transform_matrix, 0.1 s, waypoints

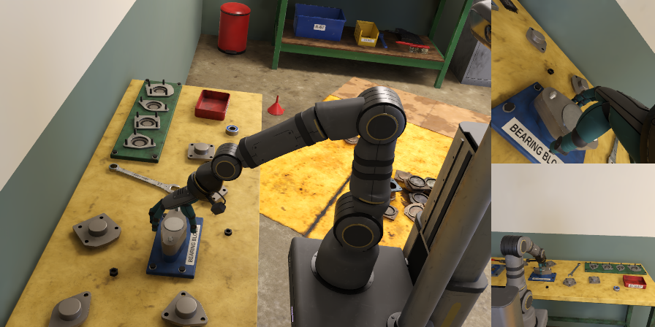R 461 -3 59, 0 0 -100, 100 0 0, 72, tips 13 -3 104, 20 82 105, 5 82 105. Base. Camera 355 809 836, -4 -81 -58, -99 -3 11
matrix: 0.001 1.000 -0.001 0.461 1.000 -0.001 0.000 -0.003 0.000 -0.001 -1.000 0.059; gripper: 0.072; thumb: 0.013 -0.003 0.104; index: 0.020 0.082 0.105; middle: 0.005 0.082 0.105
base: 0.000 0.000 0.000

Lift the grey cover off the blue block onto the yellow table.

matrix: 0.002 1.000 -0.001 0.461 1.000 -0.002 0.000 -0.004 0.000 -0.001 -1.000 0.056; gripper: 0.070; thumb: 0.013 -0.001 0.104; index: 0.020 0.080 0.105; middle: 0.005 0.079 0.105
base: 0.000 0.001 0.000
